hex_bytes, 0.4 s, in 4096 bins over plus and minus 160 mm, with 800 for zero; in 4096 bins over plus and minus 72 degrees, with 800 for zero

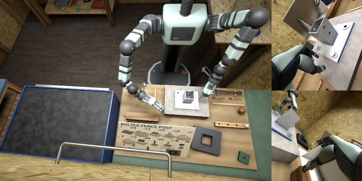R 56 991 296, 50 79 -36, 64 -62 -45, 81, tips 13 -10 103, 18 89 104, 3 90 105, -11 90 102. L 367 1012 385, 0 100 0, 47 0 88, 19, tips 12 -17 105, 12 -62 105, 5 -36 62, -8 -34 55. Base. Camera 1136, -8 92 39, 100 9 0

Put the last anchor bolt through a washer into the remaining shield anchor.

7FD80180C8008008000008008008008008008008008008008008008003B073C81F7FE8057CFC34800800800800800800800800800800800800800800800
